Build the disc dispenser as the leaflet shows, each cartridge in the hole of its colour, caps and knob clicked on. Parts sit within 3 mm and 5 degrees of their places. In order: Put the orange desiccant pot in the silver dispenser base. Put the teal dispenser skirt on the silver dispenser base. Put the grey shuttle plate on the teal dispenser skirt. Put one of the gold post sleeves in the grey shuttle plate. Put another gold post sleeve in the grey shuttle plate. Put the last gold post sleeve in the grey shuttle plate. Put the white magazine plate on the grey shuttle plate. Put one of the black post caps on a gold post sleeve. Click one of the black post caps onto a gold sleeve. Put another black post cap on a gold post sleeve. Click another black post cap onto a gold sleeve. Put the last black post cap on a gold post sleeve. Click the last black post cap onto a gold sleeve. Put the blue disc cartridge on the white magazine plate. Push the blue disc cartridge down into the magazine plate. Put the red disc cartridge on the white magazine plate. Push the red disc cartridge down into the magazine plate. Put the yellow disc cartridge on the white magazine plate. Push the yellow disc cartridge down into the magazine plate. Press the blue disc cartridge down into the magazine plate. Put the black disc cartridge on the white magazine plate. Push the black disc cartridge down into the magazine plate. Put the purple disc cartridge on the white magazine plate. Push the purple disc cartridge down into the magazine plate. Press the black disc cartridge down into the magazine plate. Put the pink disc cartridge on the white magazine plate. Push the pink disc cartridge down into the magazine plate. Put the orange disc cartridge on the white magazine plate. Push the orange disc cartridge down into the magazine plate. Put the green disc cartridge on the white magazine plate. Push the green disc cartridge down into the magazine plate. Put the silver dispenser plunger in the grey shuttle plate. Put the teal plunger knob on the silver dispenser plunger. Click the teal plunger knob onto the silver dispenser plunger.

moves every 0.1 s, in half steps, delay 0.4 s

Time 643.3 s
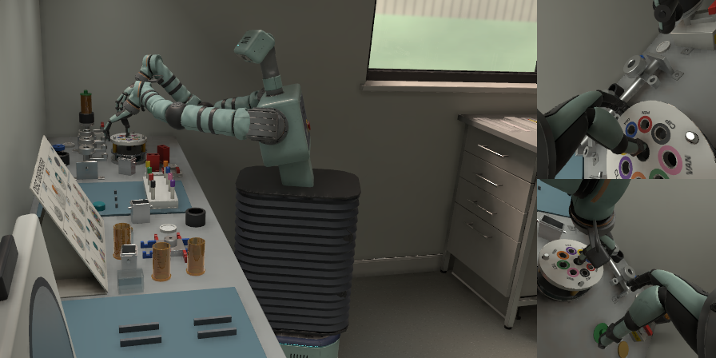C519 R371639832500600500416500445081t513490603i518589604m503590605e445641857 L366658800503600500597497526051t514492605i520428605m506428605e433619745

hold
hold
hold
R496496507 Lt500487499i499506500m500507499
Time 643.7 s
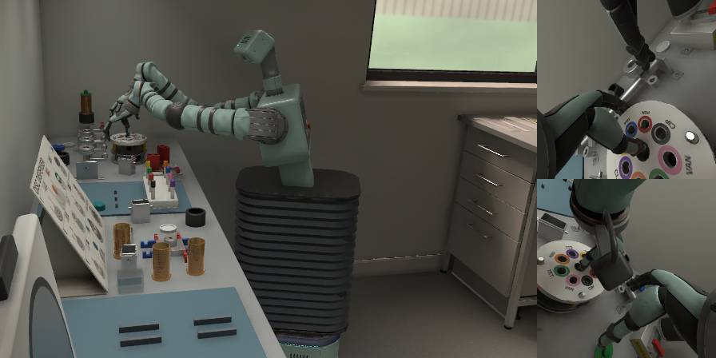C519 R368645826500600500418500442081t513490603i518589604m503590605e444643852 L366658800503600500597497526051t514492605i520428605m506428605e433619745

R489496517 Lt500496500i500502500m500502500
R487496521 L503496497t500501500i500499500m500499500
R490496520 Lt500501500i500499500m500499500
R495496511 Lt500501500i500498500m500498500
R501496502 L506492495t500502500i500497500m500497500
L506476495t500504500i500496500m500496500
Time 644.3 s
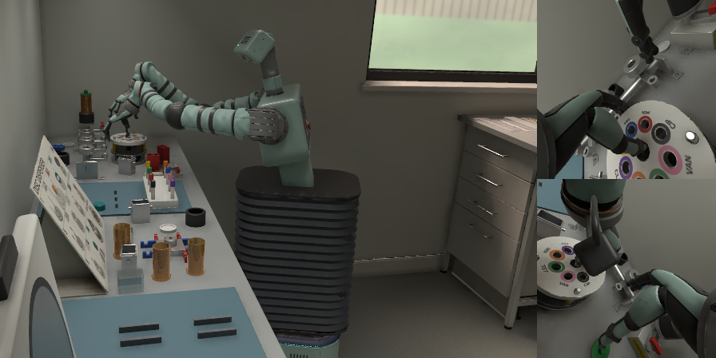C519 R365645829500600500418500442081t513490603i518589604m503590605e443641852 L366658800503600500597497526053t514493605i521427605m506427605e433619745

L504456493i500498500m500498500
L503440476500502500500
L502434452499506502500t499501500i499500500m499500500
L498450422499508502500e476490418
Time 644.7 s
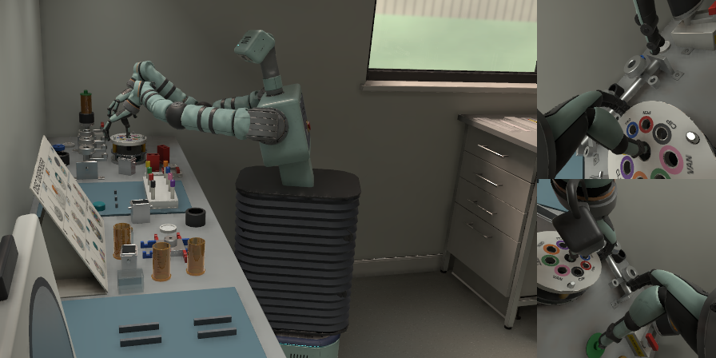C519 R364645831500600500418500442081t513490603i518589604m503590605e443640853 L366657799504600500597497526058t514495605i521425605m506425605e433619745

L495474403500510500500
L495492396501510498500
L496504394500510500500
L495512396500512500500
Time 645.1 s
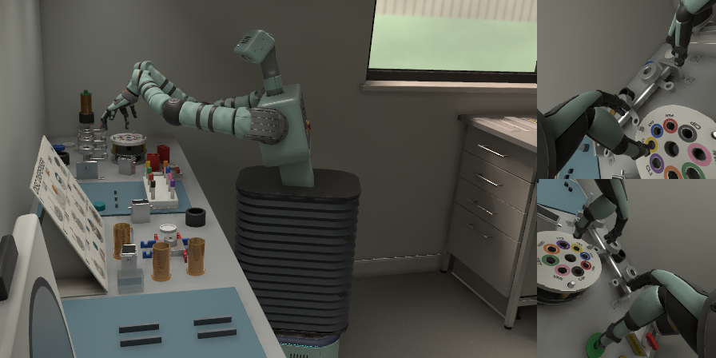C519 R364645831500600500418500442081t513490603i518589604m503590605e443640853 L366644793502600500597498523062t514498605i520423605m506423605e431615739

L497514397500512500500
L497516397500510500500
L495516398500510500500
L495516398500510500500
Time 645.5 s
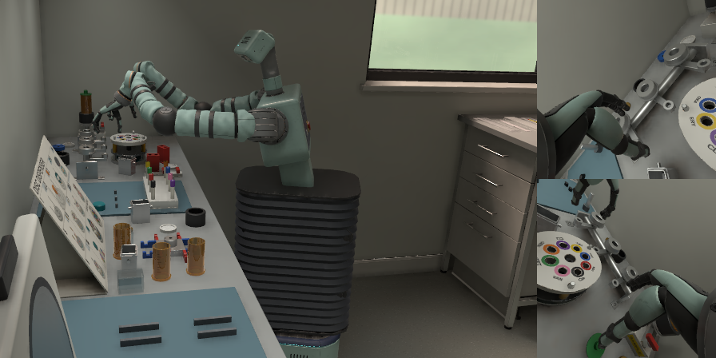C519 R364645831500600500418500442081t513490603i518589604m503590605e443640853 L364644770502600500599498515062t513498605i520423605m506423605e427617715

L495516398500510500500
L494516400500510500500
L494514400500510500500
L496514401500510500500
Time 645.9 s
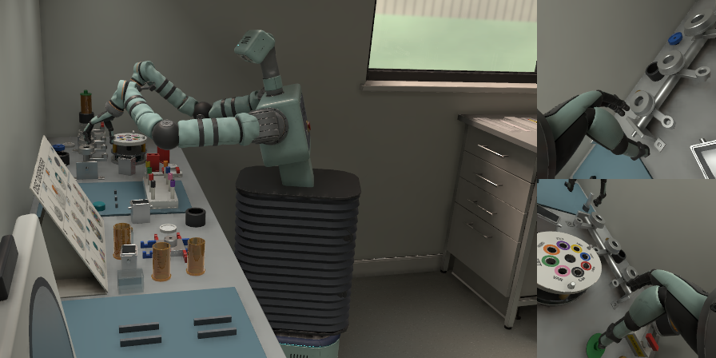C519 R364645831500600500418500442081t513490603i518589604m503590605e443640853 L362648747501600500600499506062t513498605i520423605m506423605e431623694

L497516399500510500500
L497516399500510500500
L494516400499510502500
L494516402499512502500
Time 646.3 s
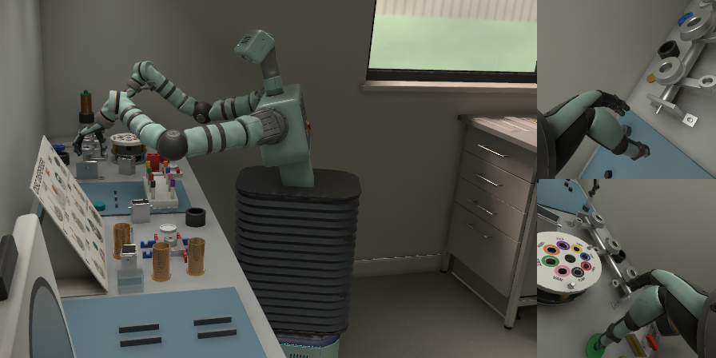C519 R364645831500600500418500442081t513490603i518589604m503590605e443640853 L361652724501600500600499498062t513498605i520423605m505423605e438626678

L495520405500510500500
L496532413500508500500
L499542427499508502500
L500544458
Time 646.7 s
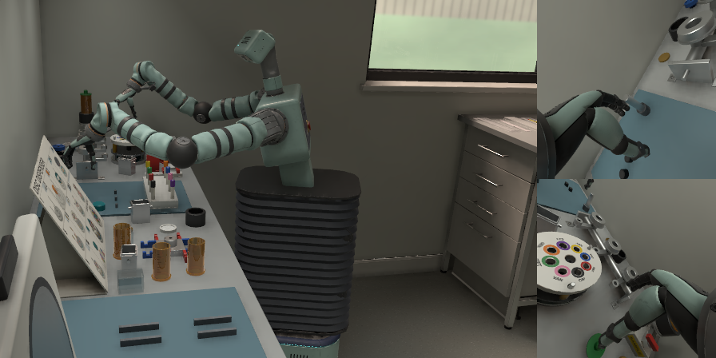C519 R364645831500600500418500442081t513490603i518589604m503590605e443640853 L359657702500600500600500490062t513498605i520423605m505423605e446628667

L501540488
L502522501
L503504503
R504496501
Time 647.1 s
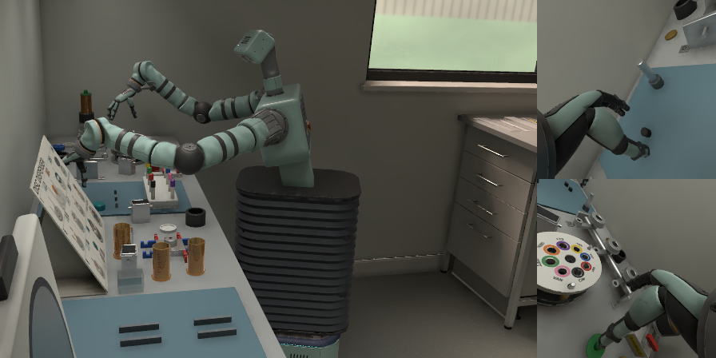C519 R364645831500600500418500442081t513490603i518589604m503590605e443640853 L358665684500600501599500484062t513498605i520423605m505423605e451631662

hold
hold
hold
R503498503 L501496502
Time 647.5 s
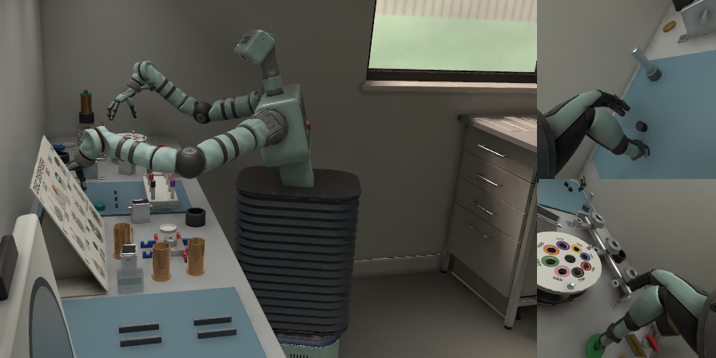C519 R364645831500600500418500442081t513490603i518589604m503590605e443640853 L358670683500600500599500484062t513498605i520423605m505423605e452634662

R503498505 L500494506
L500494506
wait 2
L503508505i500501500m500501500
L504518507500502500500t500494500i500507500m500507500
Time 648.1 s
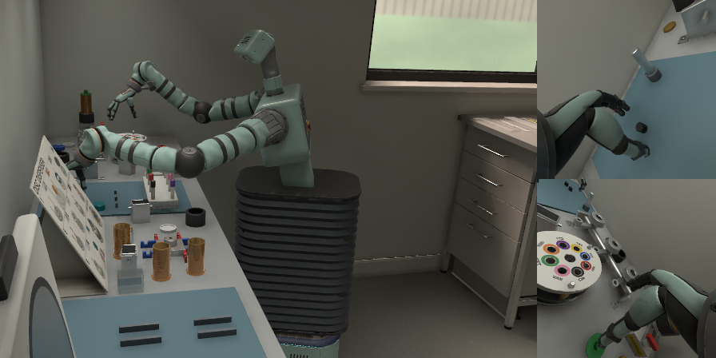C519 R364645831500600500418500442081t513490603i518589604m503590605e443640853 L357670684500600500599500484062t513498605i520423605m505423605e452634662

L503522505t500489500i500512500m500512500
L503518503t500489500i500512500m500512500
L504510501t499490500i500511500m500511500
Lt499491500i500505500m500505500
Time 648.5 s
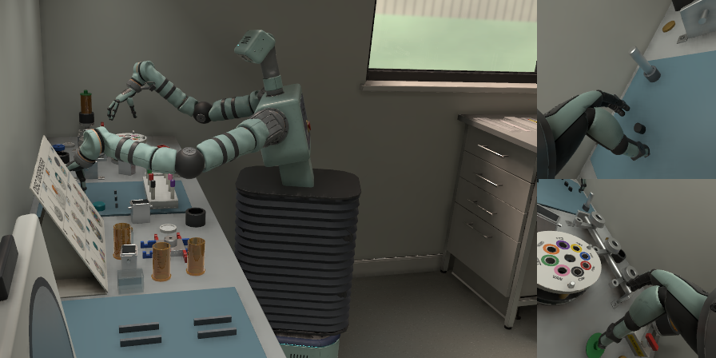C519 R364645831500600500418500442081t513490603i518589604m503590605e443640853 L357671684500600500599500483062t513498605i520424605m505424605e452634663

Lt500497500i500504500m500504500
Lt500496500
Lt500498499m500502499
L502496499t500498500i500502500m500503500
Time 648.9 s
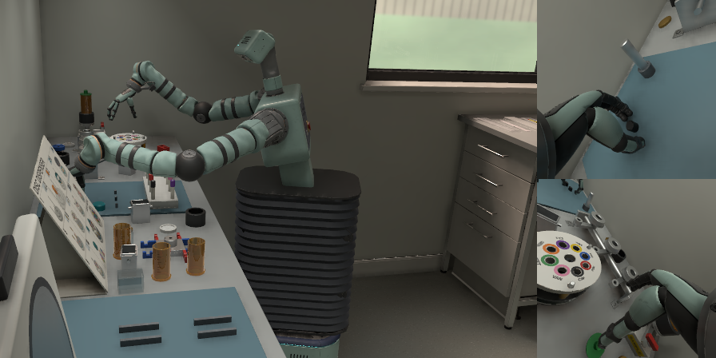C519 R364645831500600500418500442081t513490603i518589604m503590605e443640853 L357675685500600500599500483035t513486605i520438605m505438606e452636663

Lt500495500i500505500m500505500
L504496499i500505500
Lt500495500i500505500m500505500
Lt500495500i500505500m500505500
Lt500496500i500505500m500505500
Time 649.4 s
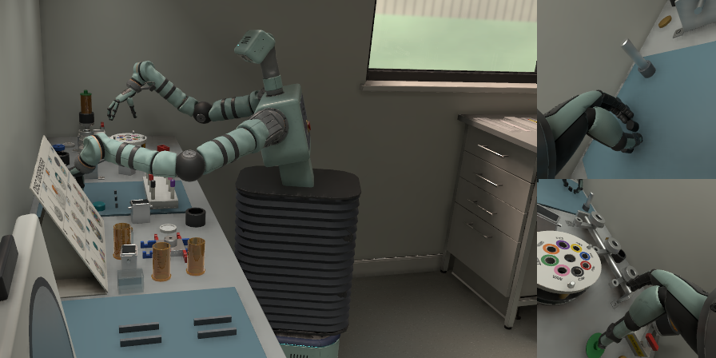C519 R364645831500600500418500442081t513490603i518589604m503590605e443640853 L357675684500600500599500483027t513481604i520441605m505442605e452636663

Lt500495500i500505500m500505500
Lt500495500i500504500
Lt500497499i500502499m500501499
L503492503t501492497i499503498m500503498
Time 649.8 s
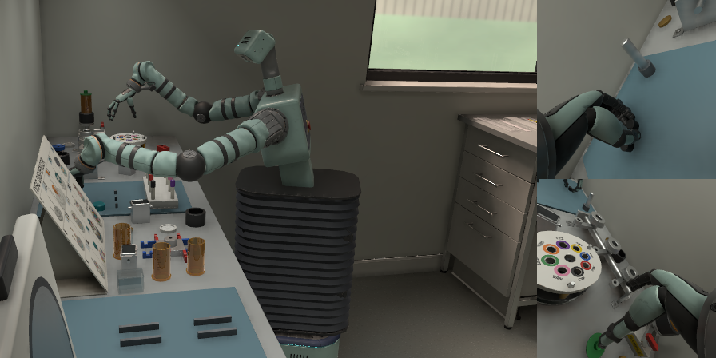C519 R364645831500600500418500442081t513490603i518589604m503590605e443640853 L358675684500600500599500483014t513475605i520448605m505448605e452636663

L503472505t501488495i499505497m500505497
L503448511
L505432533i499506499m499505498
L506426558t501489497i499506499
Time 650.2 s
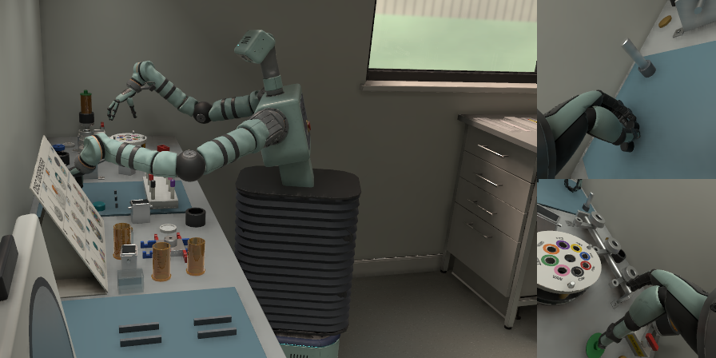C519 R364645831500600500418500442081t513490603i518589604m503590605e443640853 L358675684500600500599500483010t513473605i520450606m505451605e452636663

L508436579
L508450592t501490497i498507497
L508462598
L510470601
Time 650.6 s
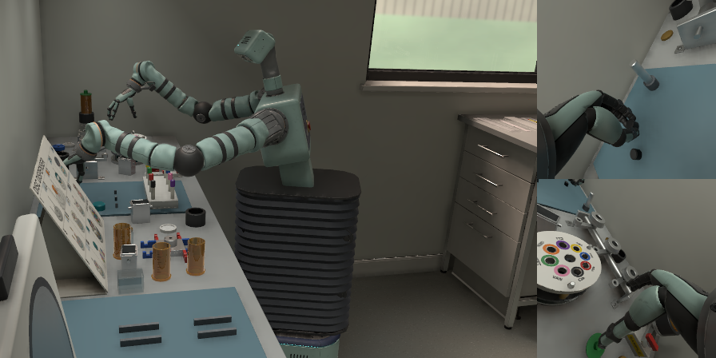C519 R364645831500600500418500442081t513490603i518589604m503590605e443640853 L358664689500600500599500483008t513471604i520450605m505451605e451633663

L509474603
L509478603
L509478603
L509478603
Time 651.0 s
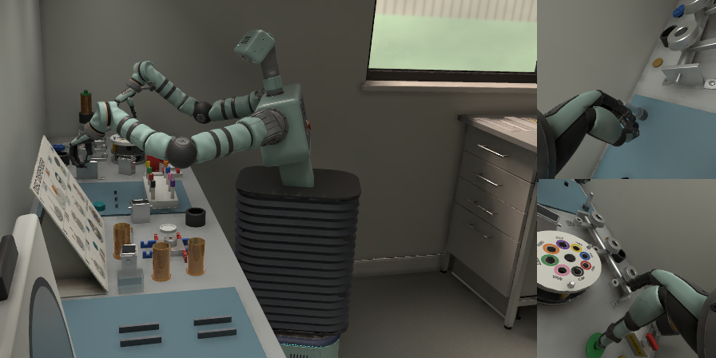C519 R364645831500600500418500442081t513490603i518589604m503590605e443640853 L359654710500600500599500483008t513472604i520450605m505451605e446629668

L509480603
L509480603
L509478603
L510478601
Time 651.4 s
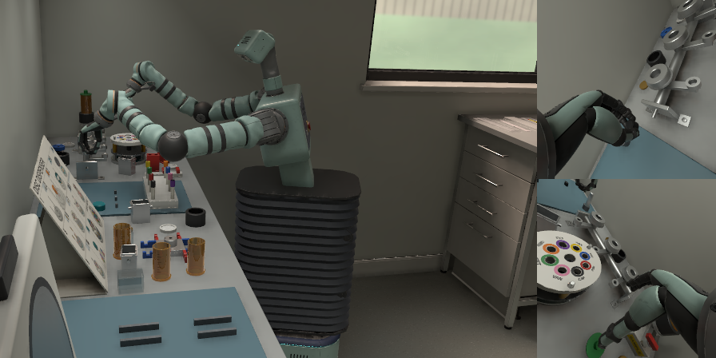C519 R364645831500600500418500442081t513490603i518589604m503590605e443640853 L361650732500600500599500483008t513472604i519450605m505451605e438627678

L510478601
L510478601
L510480601
L510484601
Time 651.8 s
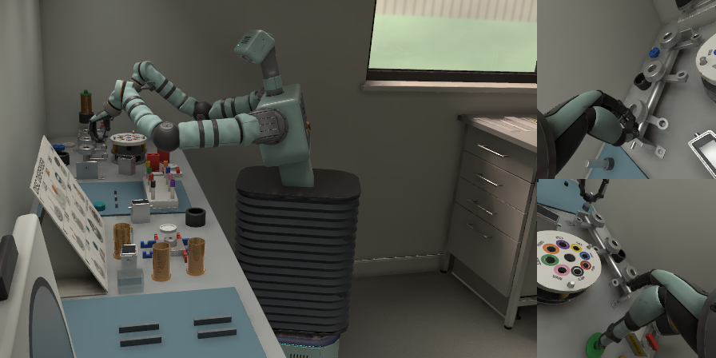C519 R364645831500600500418500442081t513490603i518589604m503590605e443640853 L362646755500600500599500483008t513472604i519450605m505451605e431624693

L510494593
L510508580
L507522548
L505526518
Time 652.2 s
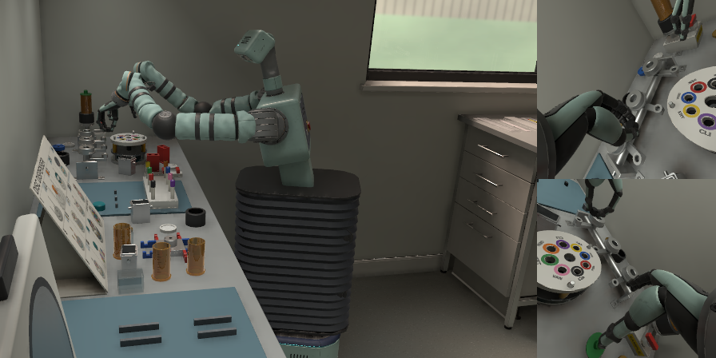C519 R364645831500600500418500442081t513490603i518589604m503590605e443640853 L363643778500600500599500483008t513472604i519450605m505451605e427620712

L504522501
L503514497
L503506497
L502502499
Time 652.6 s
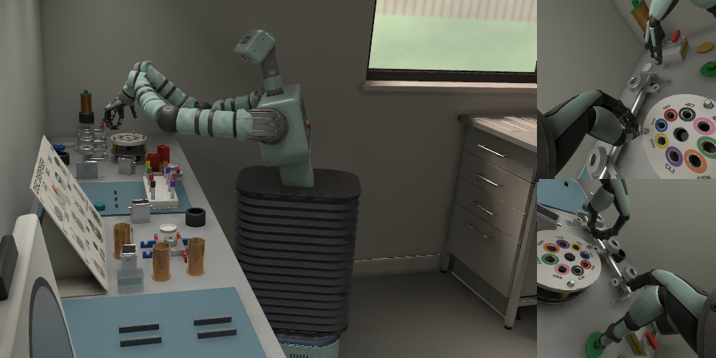C519 R364645832500600500418500442081t513490603i518589604m503590605e443640853 L365646793500600500599500483008t513472604i519450605m505451605e428619727

hold
hold
hold
hold
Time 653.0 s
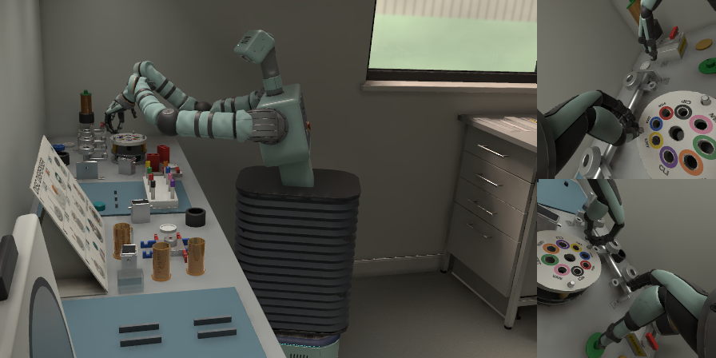C519 R364645831500600500418500442081t513490603i518589604m503590605e443640853 L365649793500600500599500483008t513472604i519450605m505451605e428621727

L503496497
L504496493
hold
L505498497
Le499494504
hold
Lt500490497
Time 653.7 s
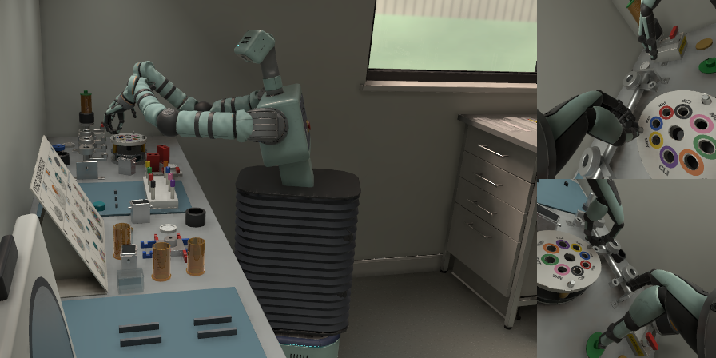C519 R364645832500600500418500442081t513490603i518589604m503590605e443640853 L365649793500600500599500483008t513472604i519450605m505451605e428621727

hold
hold
hold
hold
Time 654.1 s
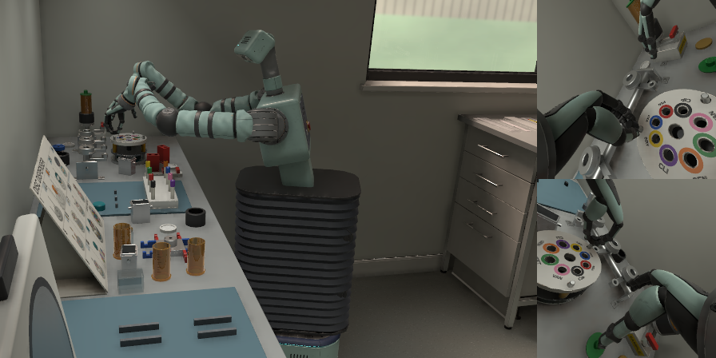C519 R364645831500600500418500442081t513490603i518589604m503590605e443640853 L365650793500600500599500483008t513472604i519450605m505451605e428620726

L501496496501500502500
L501498496503500503500
L501500496503500503500
L501502496503500505500
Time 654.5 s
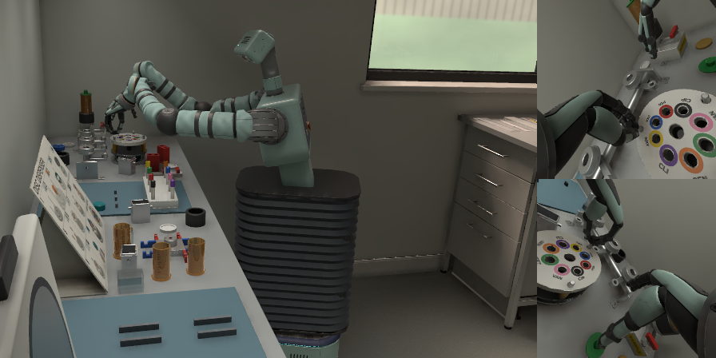C519 R364645831500600500418500442081t513490603i518589604m503590605e443640853 L365650793500600500599500483008t512472604i519450605m505451605e428620726

L503506497
L503512497
L502514499
L504514499
